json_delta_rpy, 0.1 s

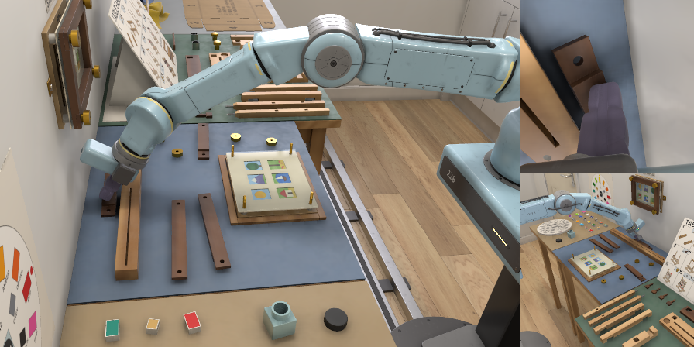R 851 -120 28, 52 0 -85, 85 1 52, 0. Base. Camera 720 718 640, -16 -81 -56, -99 16 6

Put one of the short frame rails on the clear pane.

{"arm": {"position": {"x": -0.3, "y": 14.9, "z": 0.0}}}
